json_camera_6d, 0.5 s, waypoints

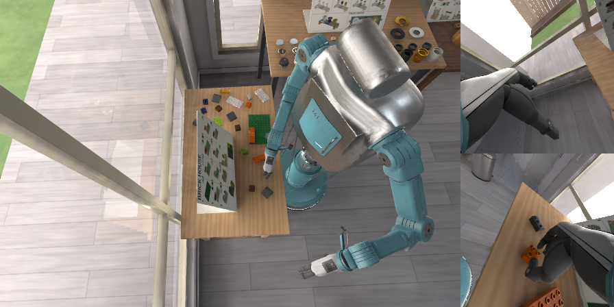R 204 93 1371, 2 37 93, -32 88 -35, 14, tips 17 27 106, 17 67 108, 7 44 74. L 318 417 956, 2 37 93, 89 -43 15, 96, tips 15 12 123, 21 -106 124, 4 -106 125. Base. Camera 1332, -2 -37 -93
{"right": {"position": [0.204, 0.093, 1.371], "rotation": [0.946, 0.293, -0.138, -0.323, 0.881, -0.346], "gripper": 0.014, "thumb": [0.017, 0.027, 0.106], "index": [0.017, 0.067, 0.108], "middle": [0.007, 0.044, 0.074]}, "left": {"position": [0.318, 0.417, 0.956], "rotation": [-0.452, -0.823, 0.343, 0.892, -0.428, 0.148], "gripper": 0.096, "thumb": [0.015, 0.012, 0.123], "index": [0.021, -0.106, 0.124], "middle": [0.004, -0.106, 0.125]}, "base": [0.000, 0.000, 0.000]}

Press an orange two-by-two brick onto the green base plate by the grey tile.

{"right": {"position": [0.204, 0.096, 1.378], "rotation": [0.946, 0.293, -0.139, -0.324, 0.880, -0.348], "gripper": 0.007, "thumb": [0.018, 0.029, 0.106], "index": [0.017, 0.062, 0.108], "middle": [0.007, 0.043, 0.075]}, "left": {"position": [0.317, 0.417, 0.957], "rotation": [-0.452, -0.824, 0.342, 0.892, -0.428, 0.150], "gripper": 0.096, "thumb": [0.015, 0.012, 0.123], "index": [0.021, -0.106, 0.124], "middle": [0.004, -0.106, 0.125]}, "base": [0.000, 0.000, 0.000]}
